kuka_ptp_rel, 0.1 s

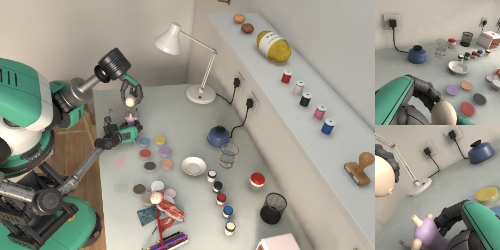R joints 65 -22 -89 77 -159 24 -78, 253 460 42, -53 78 -34, 82 57 3, 30, tips 16 23 124, 24 67 125, 6 70 125, -10 42 56, -22 42 51. L joints 155 16 81 129 -99 -110 -95, 251 465 171, 36 -61 -71, -86 -51 0, 34, tips 16 -18 124, 24 -69 125, 6 -66 125, -10 -43 56, -22 -42 51. Torso joints 104. Camera 1013 -494 1119, -33 68 -66, 86 50 9

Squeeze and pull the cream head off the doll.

R: GRIP(15.9)
R: SET_thumb({thumb_x -1.5, thumb_y 0.2, thumb_z 0.8})
R: SET_index({index_x -0.5, index_y -1.9, index_z -0.3})
R: SET_ring({ring_x 0.5, ring_y 1.5, ring_z -1.5})
R: SET_little({little_x -0.6, little_y 0.9, little_z -1.7})
L: PTP_REL {A1 -0.01, A2 0.05, A3 0.05, A4 -0.09, A5 0.06, A6 0.03, A7 0.04}
L: GRIP(19.8)
